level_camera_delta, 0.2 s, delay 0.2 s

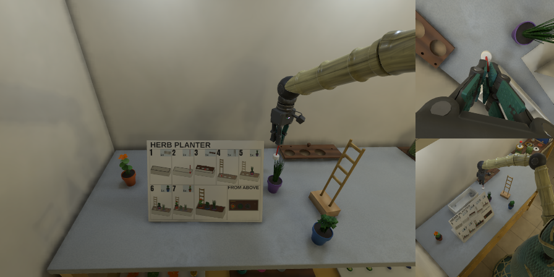R 302 500 727, -1 100 0, -85 0 -52, 6. Base. Head -1 34. Camera 680, 0 56 83, 100 0 0

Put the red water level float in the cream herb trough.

R431456540499500499501 B500500500
